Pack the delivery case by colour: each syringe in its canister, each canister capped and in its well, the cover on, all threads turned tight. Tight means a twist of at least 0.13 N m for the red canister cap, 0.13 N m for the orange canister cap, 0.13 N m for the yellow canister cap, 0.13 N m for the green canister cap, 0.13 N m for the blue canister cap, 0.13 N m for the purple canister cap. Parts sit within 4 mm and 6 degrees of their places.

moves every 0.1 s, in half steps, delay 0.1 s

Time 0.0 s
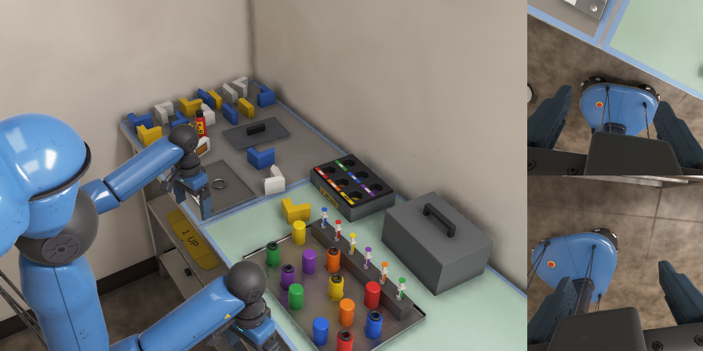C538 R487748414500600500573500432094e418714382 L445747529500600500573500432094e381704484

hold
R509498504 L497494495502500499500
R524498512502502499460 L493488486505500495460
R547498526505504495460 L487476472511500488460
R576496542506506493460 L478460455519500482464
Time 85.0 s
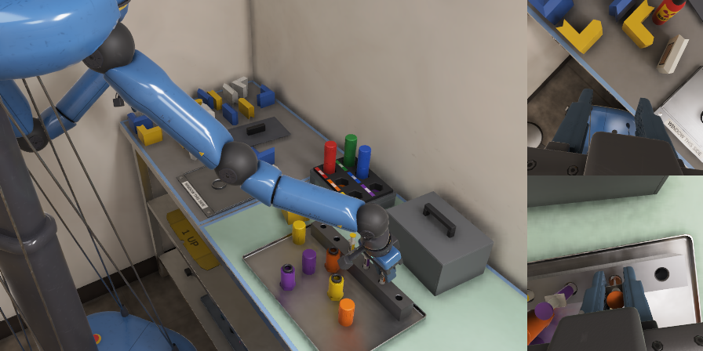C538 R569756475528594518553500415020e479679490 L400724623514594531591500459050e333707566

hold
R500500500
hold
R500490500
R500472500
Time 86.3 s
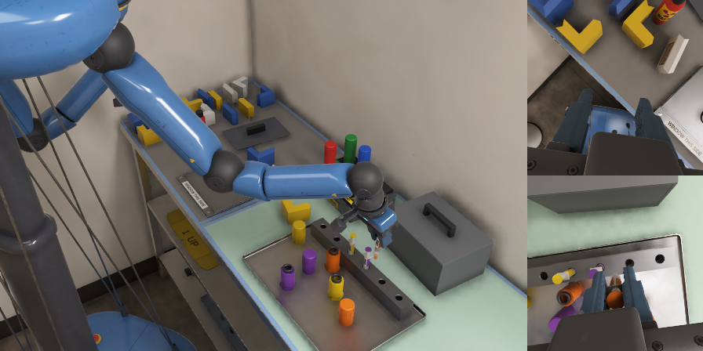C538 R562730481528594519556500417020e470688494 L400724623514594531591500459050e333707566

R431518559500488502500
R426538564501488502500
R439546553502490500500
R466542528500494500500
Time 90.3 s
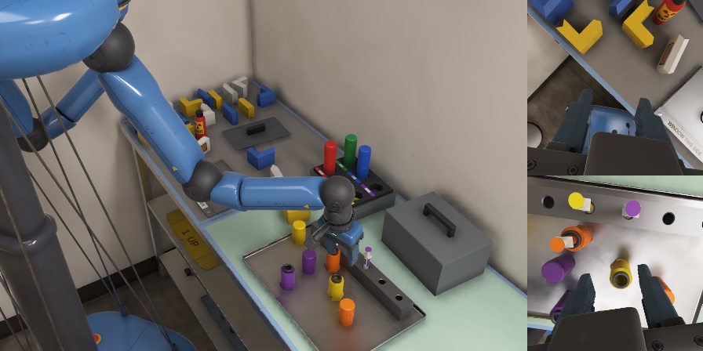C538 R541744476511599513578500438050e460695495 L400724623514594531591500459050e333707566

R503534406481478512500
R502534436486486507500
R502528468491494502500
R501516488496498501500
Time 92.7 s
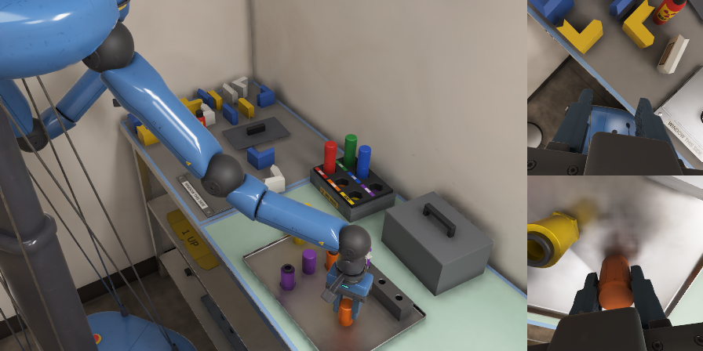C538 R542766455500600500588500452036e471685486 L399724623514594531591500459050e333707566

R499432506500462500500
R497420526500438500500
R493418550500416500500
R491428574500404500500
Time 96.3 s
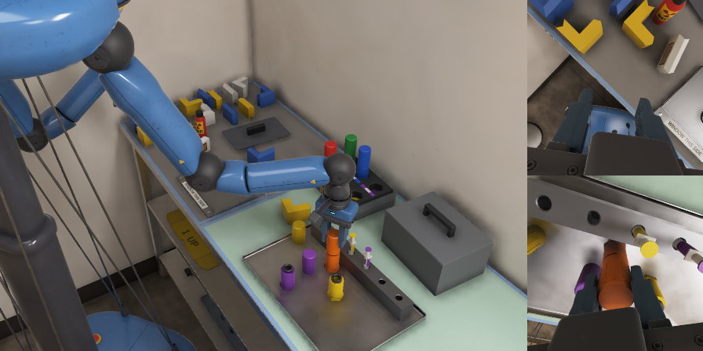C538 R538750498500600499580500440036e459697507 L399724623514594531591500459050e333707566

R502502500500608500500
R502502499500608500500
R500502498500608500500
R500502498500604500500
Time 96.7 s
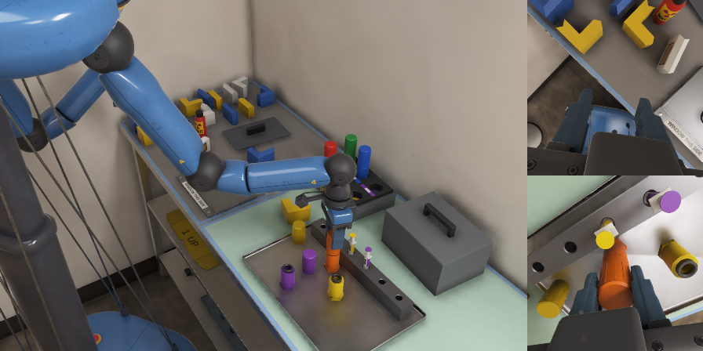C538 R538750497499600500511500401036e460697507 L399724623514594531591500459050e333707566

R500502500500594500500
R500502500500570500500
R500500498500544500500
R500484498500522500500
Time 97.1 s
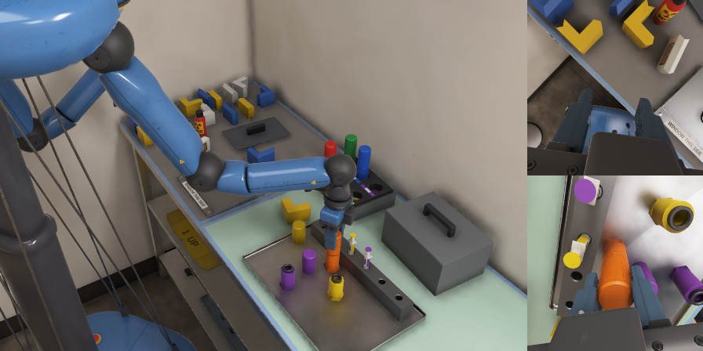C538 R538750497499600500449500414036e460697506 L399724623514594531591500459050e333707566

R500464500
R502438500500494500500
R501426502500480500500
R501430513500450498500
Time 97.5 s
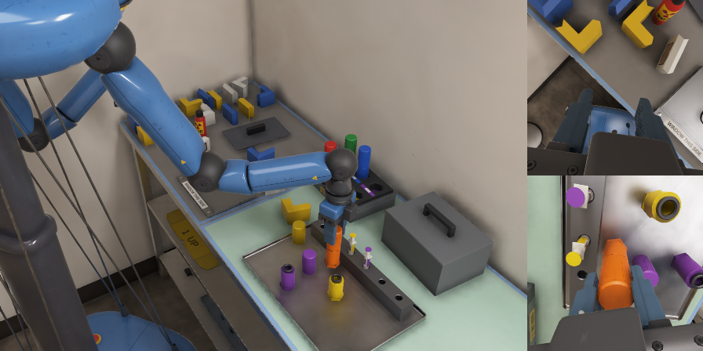C538 R538745497499600500438499422036e460697506 L400724623514594531591500459050e333707566

R505446530500420498500
R509468552500404500500
R513484569500396500500
R515490580500392500500
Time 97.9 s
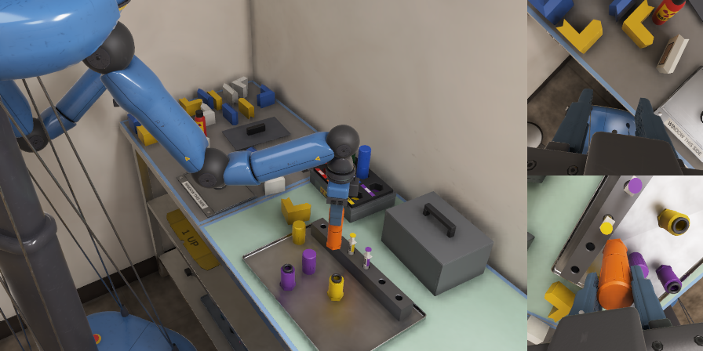C538 R540733504499600500488500401036e463695509 L400724623514594531591500459050e333707566

R516492583500392500500
R514492582500392500500
R513490580500392500500
R513488580500392498500
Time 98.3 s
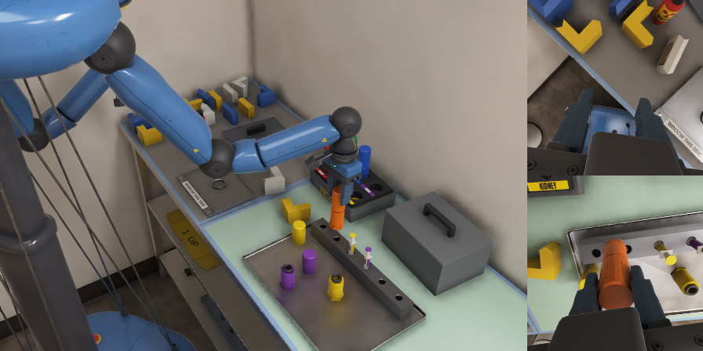C538 R543732522499600499566500424036e466693516 L400724623514594531591500459050e333707566

R513490580502392500500
R515490580500392500500
R517492581500392498500
R515492580500392498500
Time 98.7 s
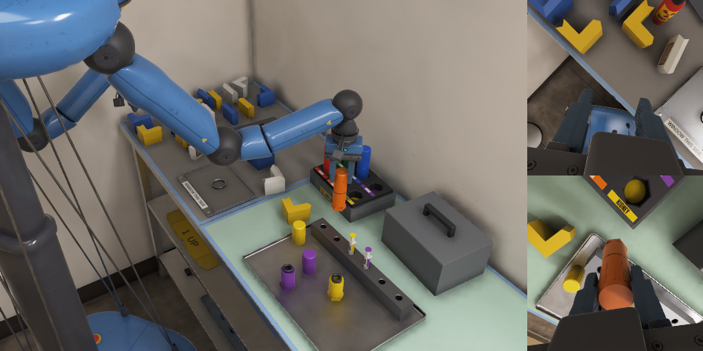C538 R547731540500600499600500497036e470689524 L400724623514594531591500459050e333707566

R513490580500392500500
R512488582500394500500
R515490580502394500500
R513496571500396500500
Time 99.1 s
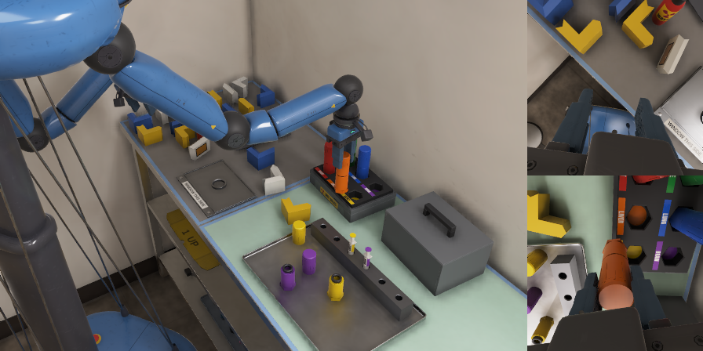C538 R550730558500600499570500572036e475683532 L400724623514594531591500459050e333707566

R510502558500404498500
R504508534502430499500
R501512513502456500500
R498506500500480500500
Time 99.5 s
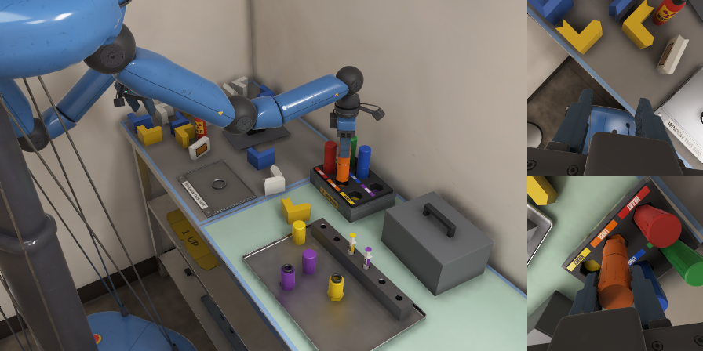C538 R553732571501600500508500600036e478678539 L400724623514594531591500459050e333707566

hold
hold
R499494498500500500500
hold
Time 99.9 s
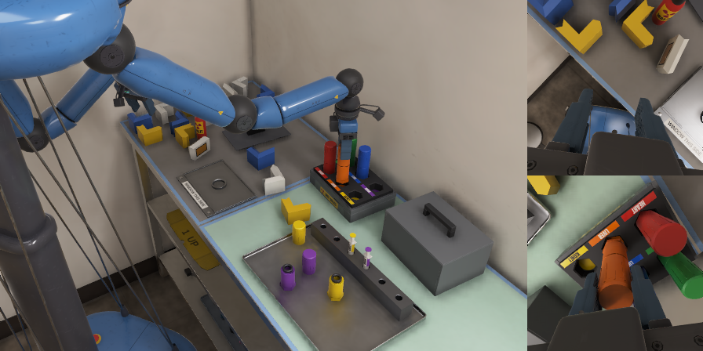C538 R553734571501600500499500600036e479677539 L400724623514594531591500459050e333707566

hold
R498504500500498500500
R498512500500494498500
R498520500
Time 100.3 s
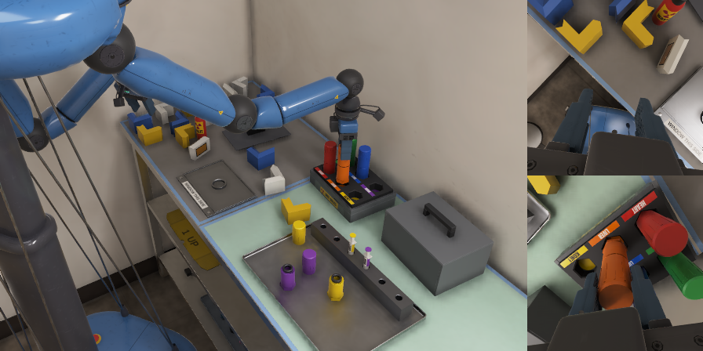C538 R553734571501600500498500600036e479677539 L400724623514594531591500459050e333707566

R498522500
R498520500
R498516500500502500500
R498508500500516500500
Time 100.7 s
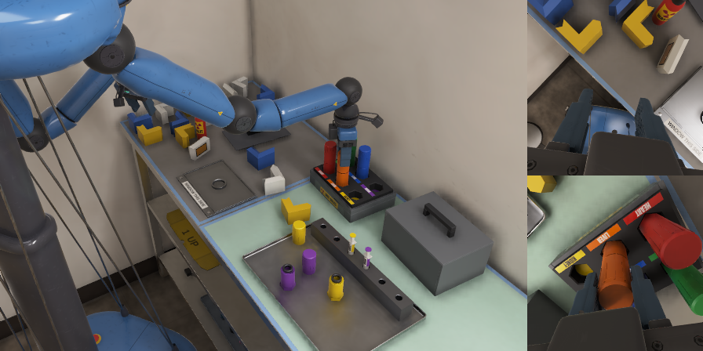C538 R553741571501600500496500600036e478678539 L400724623514594531591500459050e333707566

R500498500500534500500
R498496501500562500500
R498496501500588500500
R500496502500602500500
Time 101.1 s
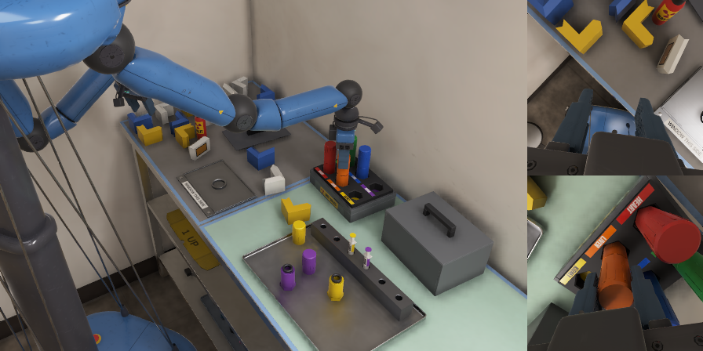C538 R553742571501600500523500597036e479677539 L400724623514594531591500459050e333707566

R500496500500608500500
R500496500500610500500
R500496500500610500500
R498496500500610500500
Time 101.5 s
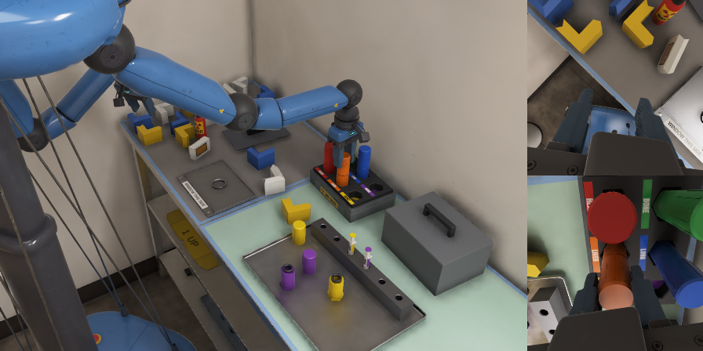C538 R553742571500600499586500550036e479676540 L400724623514594531591500459050e333707566

R498496500500610500500
R500496500500610500500
R500496500500610500500
R500496500500610500500
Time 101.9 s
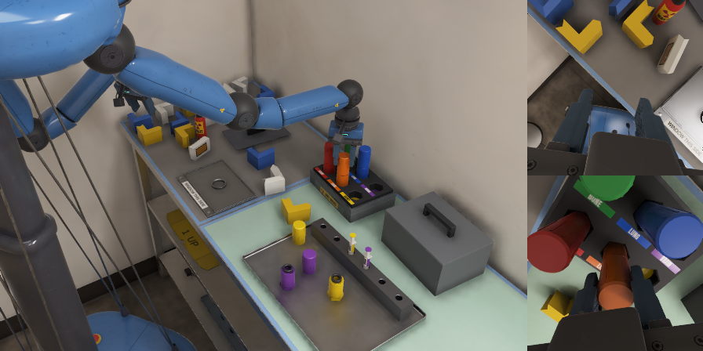C538 R553742571500600499595500469036e480676540 L400724623514594531591500459050e333707566

R498496500500610500500
R498496500500610500500
R498496500500610500500
R498496500502610500500
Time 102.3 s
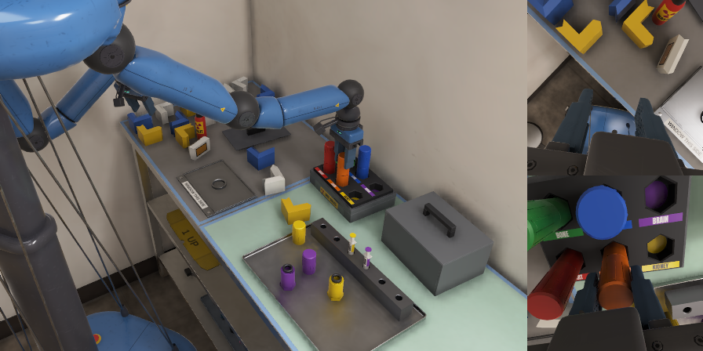C538 R553743571499600499540499408036e480675540 L400724623514594531591500459050e333707566

R498496500502612500500
R498496500502612500500
R498496500500610500500
R498496500500610500500
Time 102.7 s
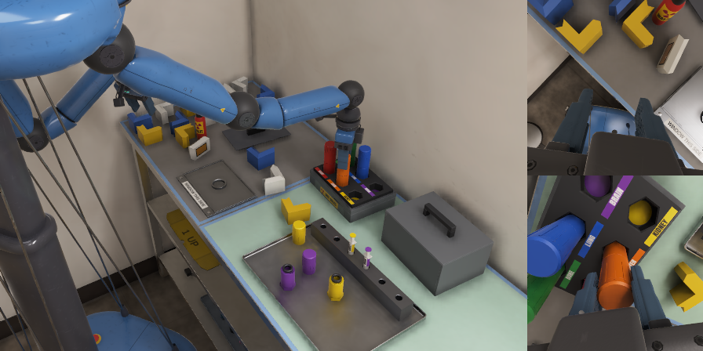C538 R553743571499600500458500409036e480675539 L400724623514594531591500459050e333707566

R498496500502610500500
R498496500502606500500
R498496500500598500500
R498496500500574500500
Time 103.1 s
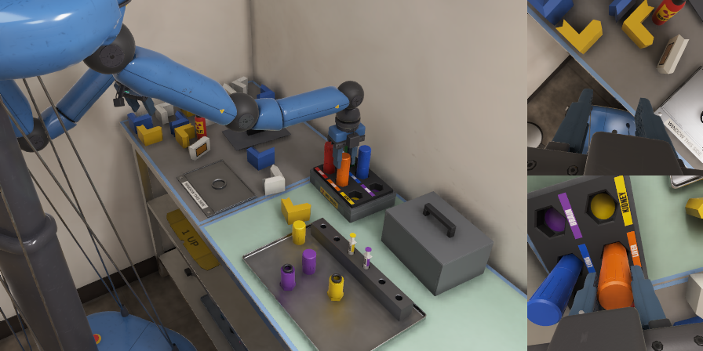C538 R553743571500600501405500469036e480676539 L400724623514594531591500459050e333707566

R498496500502548500500
R498496500500528500500
hold
hold
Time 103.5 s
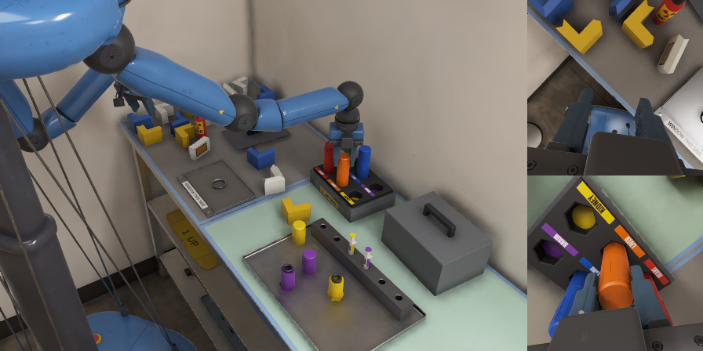C538 R553743571500600501400500508035e479677539 L400724623514594531591500459050e333707566

R498496500500488500500
R498500500500476500515
R498500500500480500500
hold
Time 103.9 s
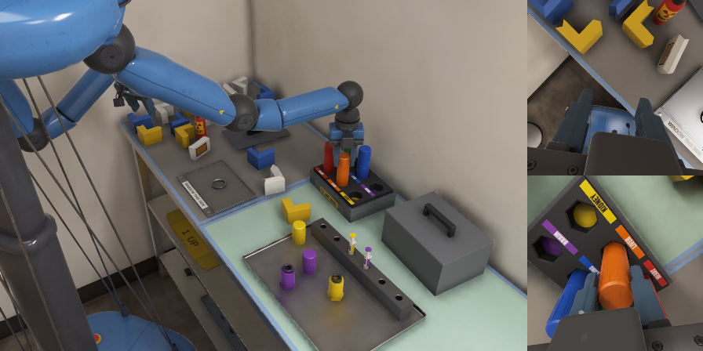C538 R553743571500600501400500502035e479677539 L400724623514594531591500459050e333707566

hold
hold
hold
hold
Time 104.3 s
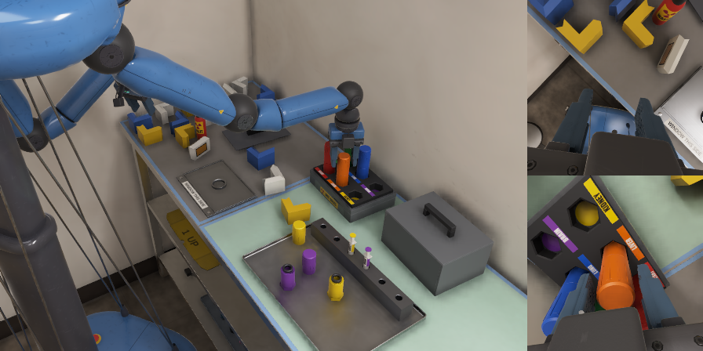C538 R553743571500600501400500496050e479677539 L400724623514594531591500459050e333707566

hold
R500496500
R500484500
R500468500
R500456498500496500500
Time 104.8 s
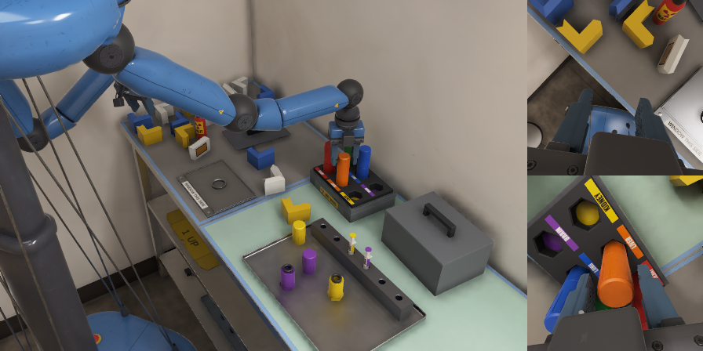C538 R553740571500600501400500496050e479677539 L400724623514594531591500459050e333707566

R499448496498492500488
R498450483496480501500
R498460467494464500500
R498480444492448498500
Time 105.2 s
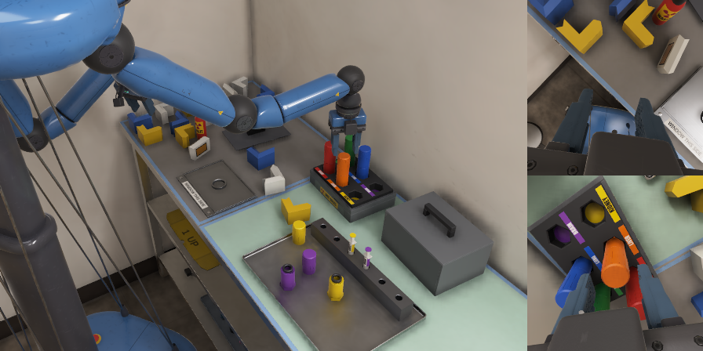C538 R553730568500600499401500484050e479677538 L400724623514594531591500459050e333707566

R498498427489434495500
R498512411487424495500
R499520401487418493500
R498524396490416489500
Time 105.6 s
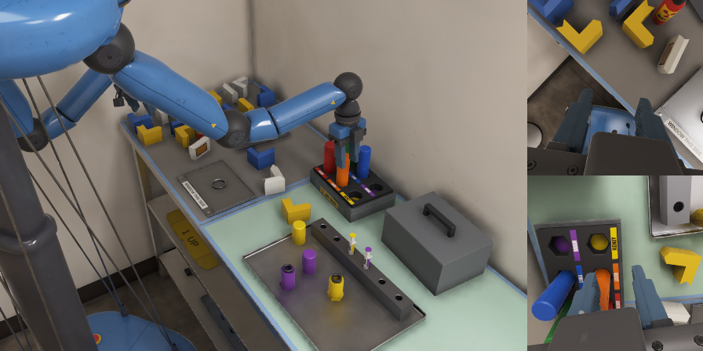C538 R552729554505600493418500443038e475684532 L400724623514594531591500459050e333707566

R498524396490416489500
R500526397493416488500
R499526399495416486500
R498524402498418485500
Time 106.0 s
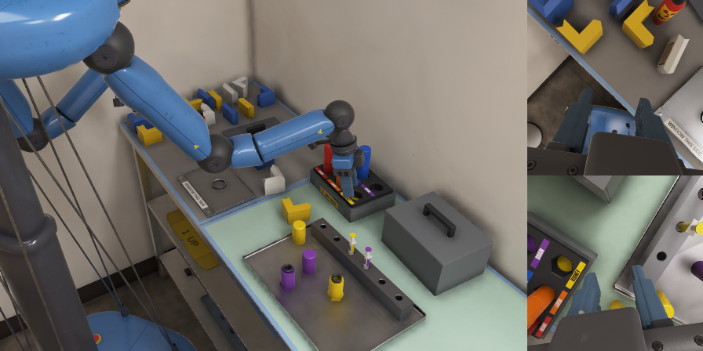C538 R552736528520598496476501403038e465694520 L400724623514594531591500459050e333707566

R499522407500420485500
R498522413499426487500
R497518423501434488500
R498514444502450492500
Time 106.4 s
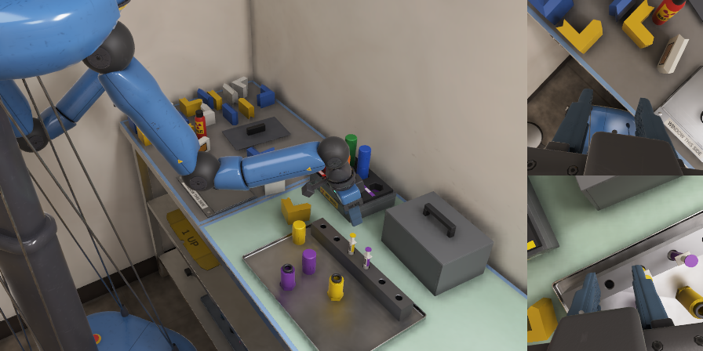C538 R552740510528596508528500404038e457699509 L400724623514594531591500459050e333707566

R499510463501466494500
R501504482500482498500
hold
hold
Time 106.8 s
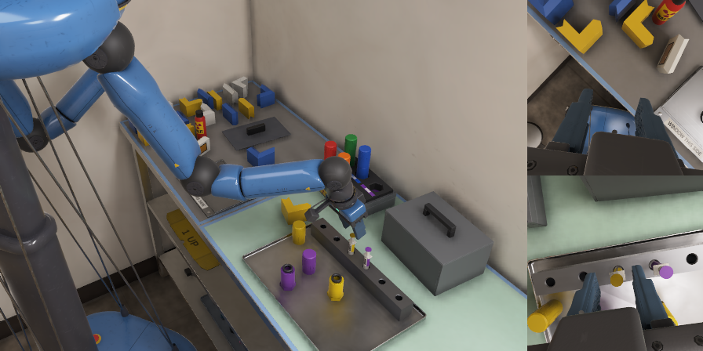C538 R552743501529594518553500415038e457699504 L400724623514594531591500459050e333707566

hold
R500510500500502498500
R500524500
R500542500
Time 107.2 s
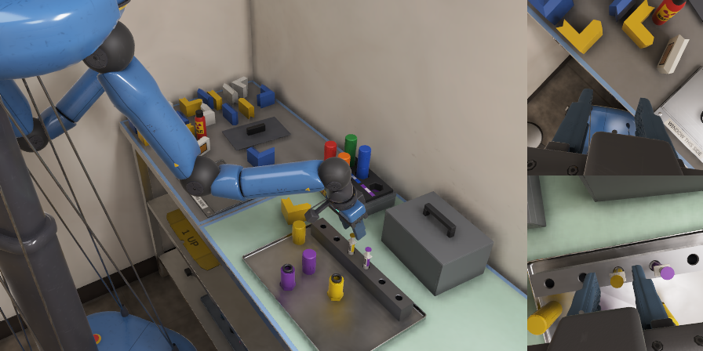C538 R552743501529594518553500415038e457699504 L400724623514594531591500459050e333707566

R500552500500500500479
R500546500
R500530500
R500512500
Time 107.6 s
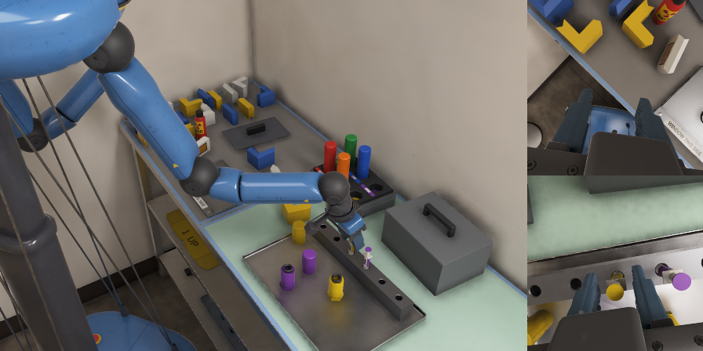C538 R552754501529594518553500415037e456699504 L400724623514594531591500459050e333707566

hold
hold
hold
R500500500500500500495
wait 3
R498486500
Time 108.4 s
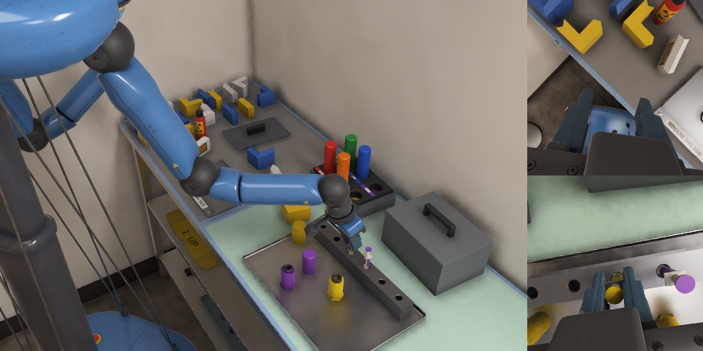C538 R552755501529594518553500415020e456699504 L400724623514594531591500459050e333707566

R498470500
R500450500
R499436498
R492434483500496500500
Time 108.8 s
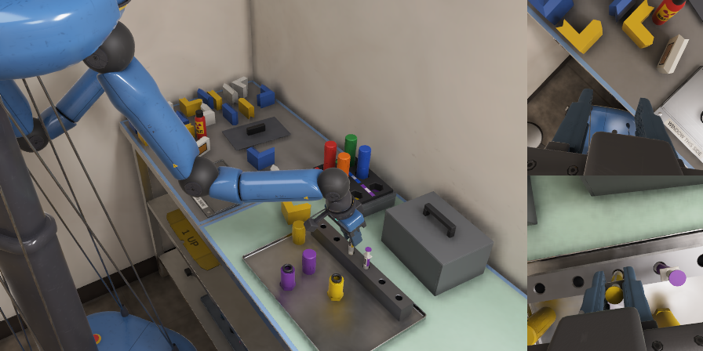C538 R551751501529594518553500415020e456699504 L400724623514594531591500459050e333707566

R483440463500494500500
R469454434500490500500
R458472415500484500500
R455490410500484502500
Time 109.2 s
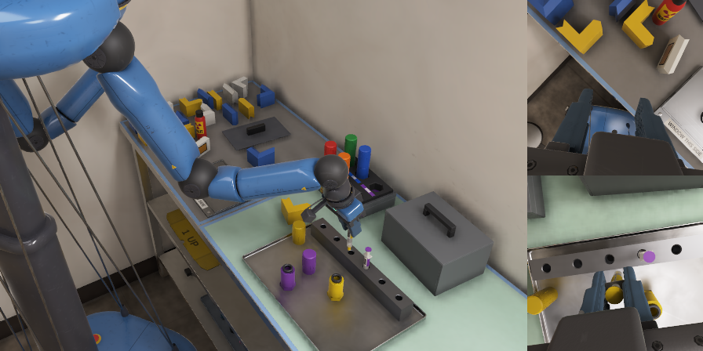C538 R548736493529594519556499417020e455699501 L400724623514594531591500459050e333707566

R461500420500486502500
R475510446500490500500
R486518474
R494514490
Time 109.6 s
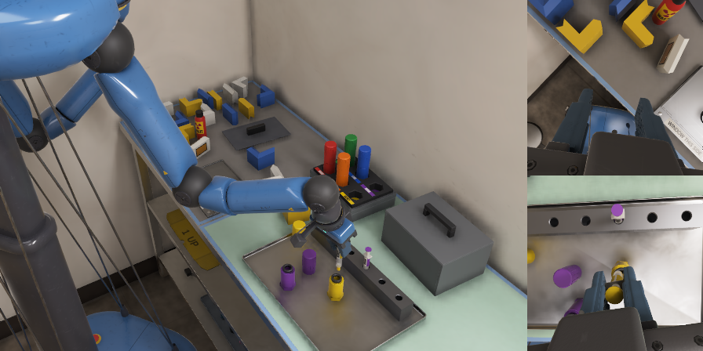C538 R540736476527594522565500424020e453699495 L399724623514594531591500459050e333707566

hold
hold
hold
R500510500500498500500
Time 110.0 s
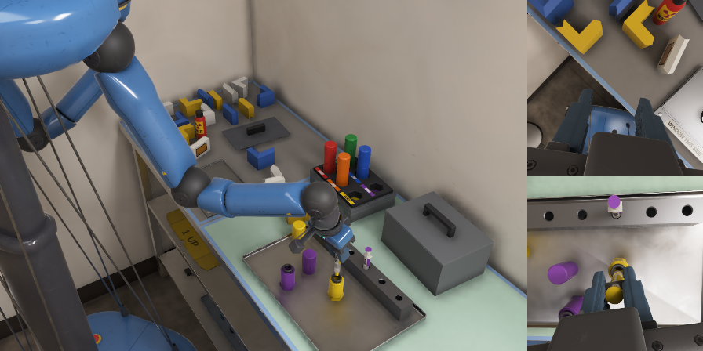C538 R539737475526594522565500424020e452699494 L400724623514594531591500459050e333707566

R500524500
R500534500
R500540502
R500548502
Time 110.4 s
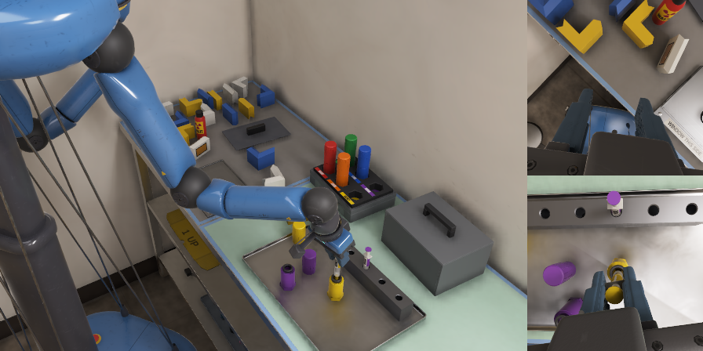C538 R539742475526594522566500425020e452699495 L400724623514594531591500459050e333707566

R500552500
R500542500
R498526500500502500518
R498512500
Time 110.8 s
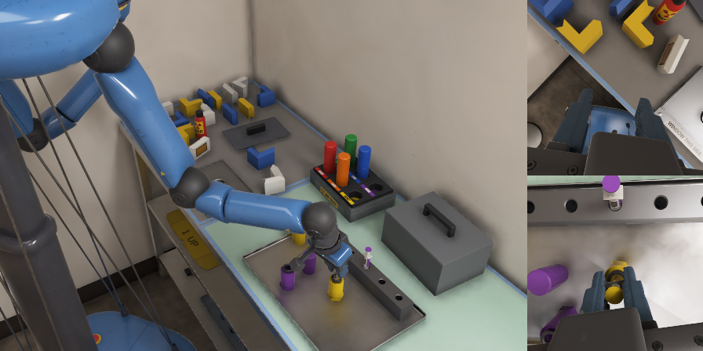C538 R539752475526594523566500425020e451700495 L400724623514594531591500459050e333707566

hold
hold
hold
hold
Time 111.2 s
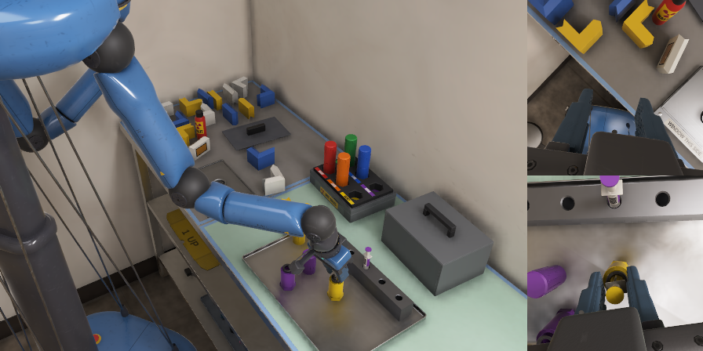C538 R539754475526594522565500424034e451700495 L400724623514594531591500459050e333707566

hold
hold
R500500500
hold
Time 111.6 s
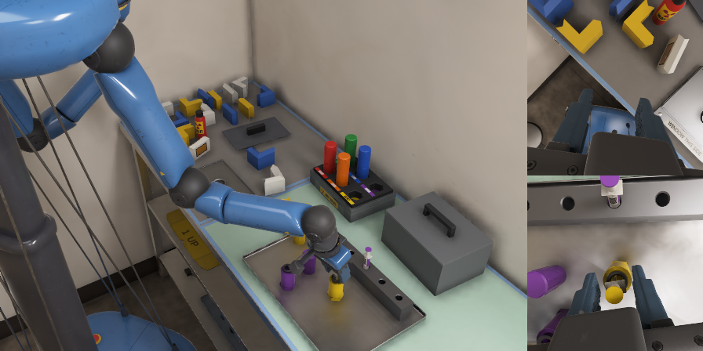C538 R539754475526594522565500424038e451700495 L400724623514594531591500459050e333707566

R500496500
R500480500
R500462500500500500512
R500442500
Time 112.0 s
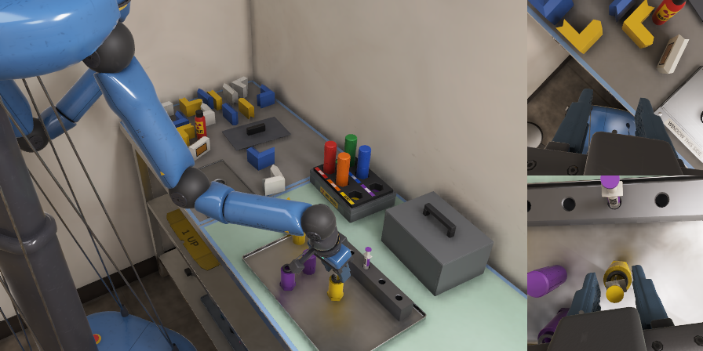C538 R539752475526594522565500424038e451700495 L400724623514594531591500459050e333707566

R499430506500500502500
R485450533497498505500
R471484565491498510500
R460514593488500515500
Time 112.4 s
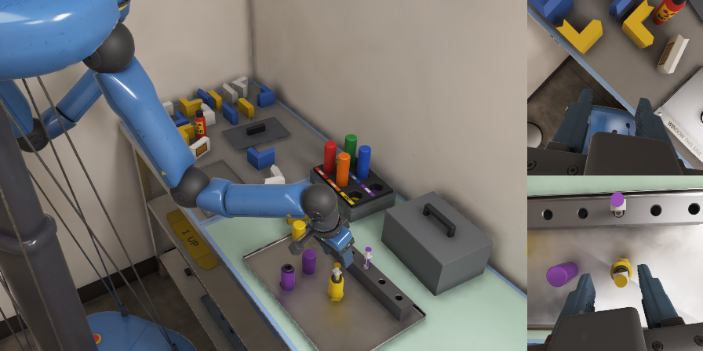C538 R538741476525594521565500424050e451700496 L400724623514594531591500459050e333707566

R454532608485500517500
R451540611485498517500
R449540611487500517500
R452538606487500517500
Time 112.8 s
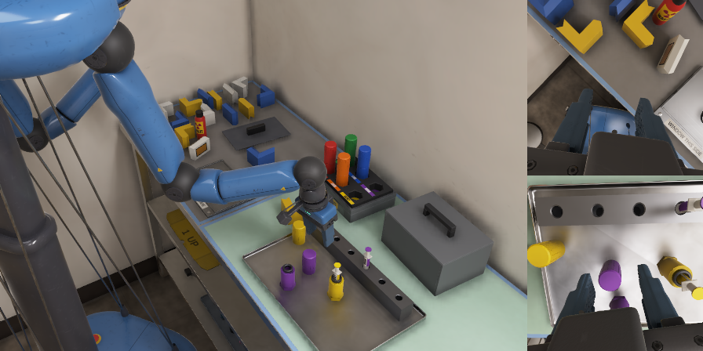C538 R528746500513599511566499425050e443704507 L400724623514594531591500459050e333707566

R457534596488498515500
R467524572491498512500
R480516546494500509500
R491508520
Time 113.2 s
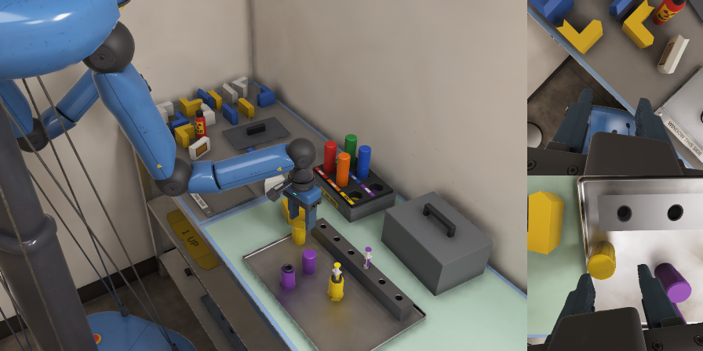C538 R519753521502600501566500425050e439706513 L400724623514594531591500459050e333707566

hold
hold
R500498500
R500500500
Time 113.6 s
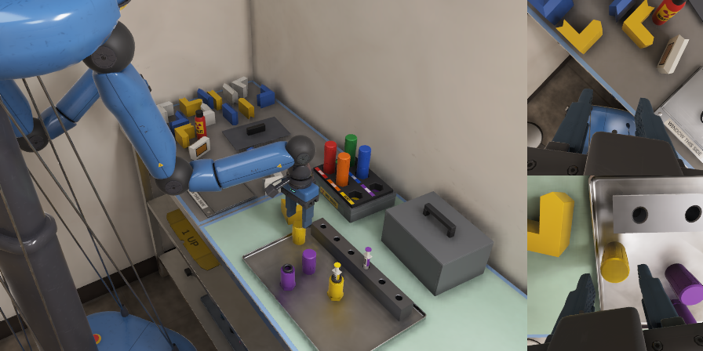C538 R517754523500600500566500425050e439706514 L400724623514594531591500459050e333707566

R500510500
R500524500
R500542500
R500552500502500499476
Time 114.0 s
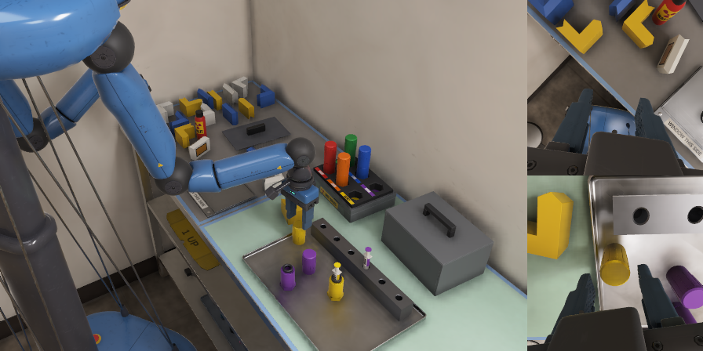C538 R517757523500600500566500425050e439706514 L400724623514594531591500459050e333707566

R500544500
R500528500
R500512500
hold
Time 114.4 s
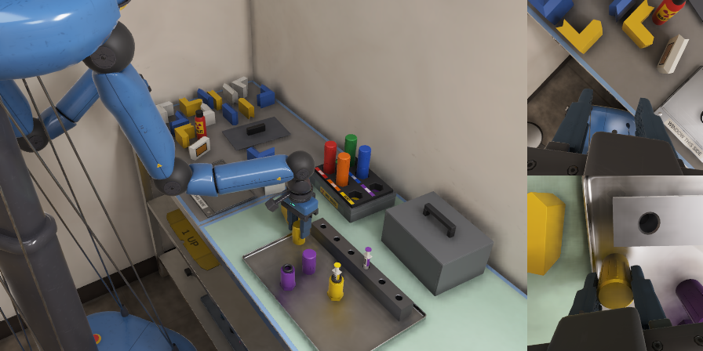C538 R517765523500600501566501425035e438706514 L400724623514594531591500459050e333707566

hold
hold
hold
hold
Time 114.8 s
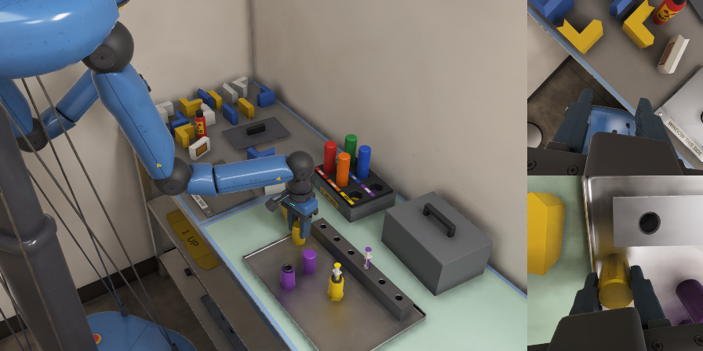C538 R517765524500600501566501425035e438706514 L399724623514594531591500459050e333707566

hold
R500492500498498500500
R500476498498490500500
R503452495500476500500
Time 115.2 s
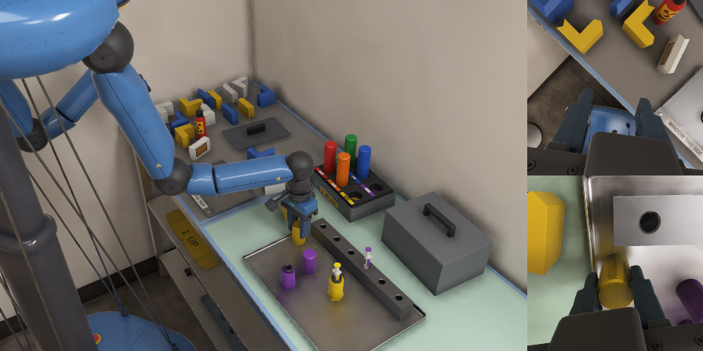C538 R517765523500600501566500425035e438706514 L399724623514594531591500459050e333707566

R505436487500462500500
R512430468500444500500
R520430447500428502500
R528436429500418502500
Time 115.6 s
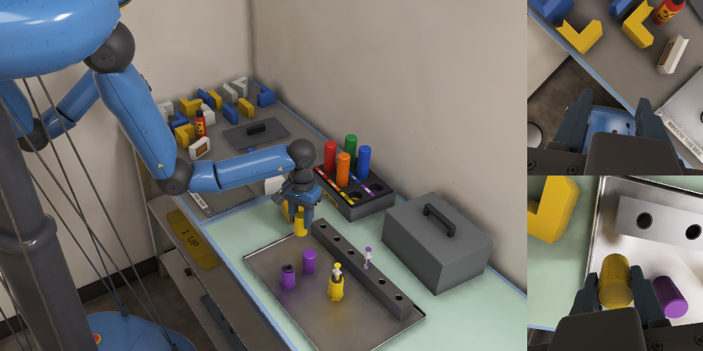C538 R519753520500600501585500448035e440705513 L400724623514594531591500459050e333707566

R536446416500412500500
R538454407500410500500
R539460405500410500500
R539464405500412500500
